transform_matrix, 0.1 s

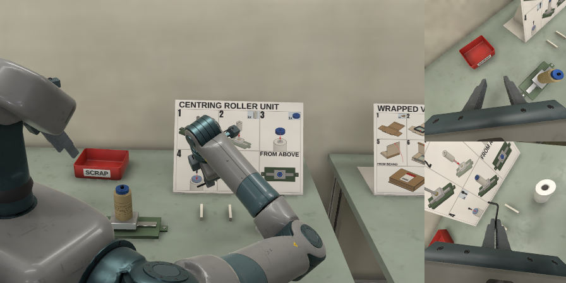R 701 35 950, 52 21 -83, -47 -74 -48, 4. L 547 423 1008, 48 -5 -88, -9 -100 0, 50. Base. Camera -300 -517 1625, 79 43 -43, 49 -87 3
right matrix: 0.712 -0.473 0.519 0.701 -0.642 -0.737 0.209 0.035 0.284 -0.483 -0.829 0.950; gripper: 0.004
left matrix: 0.872 -0.091 0.480 0.547 -0.078 -0.996 -0.047 0.423 0.482 0.003 -0.876 1.008; gripper: 0.050
base: 0.000 0.000 0.000

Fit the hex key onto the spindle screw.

right matrix: 0.791 -0.201 0.578 0.677 -0.363 -0.915 0.179 0.052 0.492 -0.351 -0.796 1.011; gripper: 0.000
left matrix: 0.873 -0.090 0.480 0.547 -0.077 -0.996 -0.047 0.424 0.482 0.004 -0.876 1.008
